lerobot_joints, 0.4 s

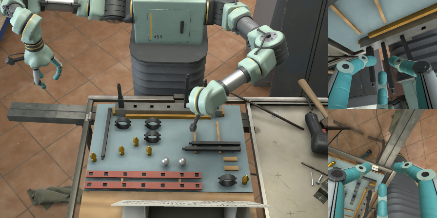R joints 142 72 -120 109 -117 130 -5, 377 -424 245, 0 0 -100, -99 10 0, 46, tips 0 -31 147, 27 16 147, -26 15 147. L joints 109 22 -113 84 -88 128 -73, 411 132 173, -61 8 -79, 7 -99 -15, 27, tips 0 22 147, 19 -11 147, -19 -11 147. Torso joints 387. Base. Camera 1276 20 1186, -64 -2 -77, -4 100 0
{"right_j1.pos": 141.5, "right_j2.pos": 72.1, "right_j3.pos": -120.1, "right_j4.pos": 109.4, "right_j5.pos": -116.6, "right_j6.pos": 129.9, "right_j7.pos": -5.3, "right_grip.pos": 32, "right_thumb_x.pos": 0.0, "right_thumb_y.pos": -31.3, "right_thumb_z.pos": 146.7, "right_index_x.pos": 26.8, "right_index_y.pos": 15.6, "right_index_z.pos": 146.8, "right_middle_x.pos": -26.5, "right_middle_y.pos": 15.2, "right_middle_z.pos": 146.6, "left_j1.pos": 109.2, "left_j2.pos": 21.6, "left_j3.pos": -113.4, "left_j4.pos": 83.7, "left_j5.pos": -87.7, "left_j6.pos": 128.4, "left_j7.pos": -73.2, "left_grip.pos": 19, "left_thumb_x.pos": 0.0, "left_thumb_y.pos": 21.9, "left_thumb_z.pos": 146.8, "left_index_x.pos": 18.6, "left_index_y.pos": -10.7, "left_index_z.pos": 146.6, "left_middle_x.pos": -18.8, "left_middle_y.pos": -10.9, "left_middle_z.pos": 146.7, "t1.pos": 386.6, "forward.pos": 0.0, "left.pos": 0.0, "turn_left.pos": 0.0}

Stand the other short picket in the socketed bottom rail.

{"right_j1.pos": 141.6, "right_j2.pos": 72.1, "right_j3.pos": -120.1, "right_j4.pos": 109.4, "right_j5.pos": -116.6, "right_j6.pos": 129.9, "right_j7.pos": -5.3, "right_grip.pos": 32, "right_thumb_x.pos": 0.0, "right_thumb_y.pos": -32.1, "right_thumb_z.pos": 146.8, "right_index_x.pos": 26.4, "right_index_y.pos": 15.9, "right_index_z.pos": 146.9, "right_middle_x.pos": -26.4, "right_middle_y.pos": 16.0, "right_middle_z.pos": 146.9, "left_j1.pos": 108.3, "left_j2.pos": 23.9, "left_j3.pos": -110.2, "left_j4.pos": 87.8, "left_j5.pos": -90.1, "left_j6.pos": 119.6, "left_j7.pos": -46.4, "left_grip.pos": 20, "left_thumb_x.pos": 0.0, "left_thumb_y.pos": 22.1, "left_thumb_z.pos": 146.8, "left_index_x.pos": 18.9, "left_index_y.pos": -10.9, "left_index_z.pos": 146.8, "left_middle_x.pos": -19.1, "left_middle_y.pos": -10.9, "left_middle_z.pos": 146.9, "t1.pos": 386.6, "forward.pos": 0.0, "left.pos": 0.0, "turn_left.pos": 0.0}
